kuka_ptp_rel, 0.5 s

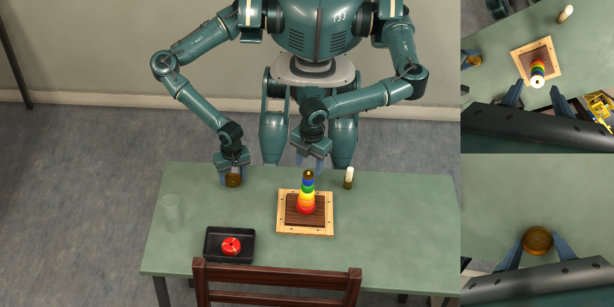R joints 65 54 -97 106 -113 69 30, 392 -247 16, 0 0 -100, 45 -89 0, 59. L joints 91 8 -91 73 -89 90 -148, 505 -7 220, 0 1 -100, 55 84 1, 54. Torso joints 390. Base. Camera 1668 -62 1464, -69 -10 -72, -11 99 -3

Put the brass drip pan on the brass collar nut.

R: PTP_REL {A1 5.21, A2 2.19, A3 2.86, A4 5.55, A5 4.61, A6 6.51, A7 -4.05}
R: GRIP(49.1)
L: PTP_REL {A1 2.18, A2 4.71, A3 1.25, A4 7.33, A5 1.91, A6 2.08, A7 39.63}
